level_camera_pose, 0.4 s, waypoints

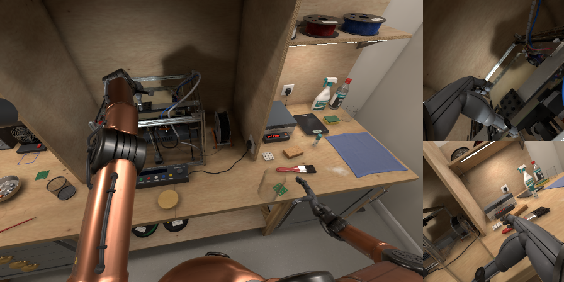R 378 763 426, -90 12 42, 43 0 90, 81, tips 12 -31 89, 18 110 89, 3 111 91, -10 111 88. L -304 441 678, -5 97 24, 16 25 -96, 81, tips 12 11 103, 18 -89 104, 3 -89 105, -10 -90 102. Camera 871, 0 72 69, 100 0 0
R595691356410512542543500590081t500500500i500500500m500500500r500500500 L424610420495597524516525404081t500500500i500500500m500500500r500500500

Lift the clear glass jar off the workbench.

Rr500499500 L424611422496597526516526405081
